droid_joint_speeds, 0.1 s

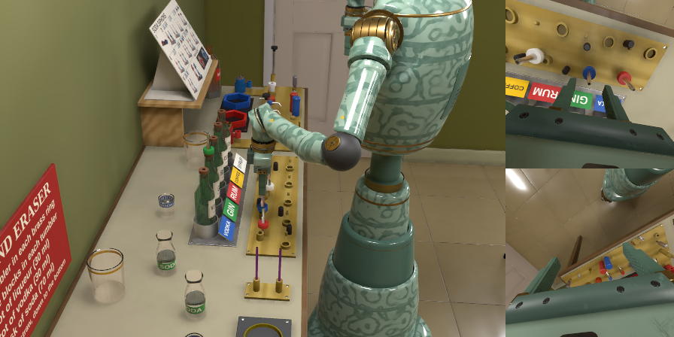R joints -6 126 -26 133 112 -50 45, 255 -417 293, -1 0 -100, -1 100 0, 110. L joints -9 52 -14 120 80 -108 86, 277 351 110, 0 0 -100, -34 94 0, 47. Torso joints 521. Base. Camera -300 1708 1011, 36 -79 -50, -91 -41 1

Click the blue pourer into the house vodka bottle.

[0.00, 0.00, 0.00, 0.00, 0.00, 0.00, 0.00, 0.00, 0.01, -0.23, -0.11, -0.35, -0.38, 0.29, -0.33, 0.57, 0.000, 0.000, 0.000, 0.00]
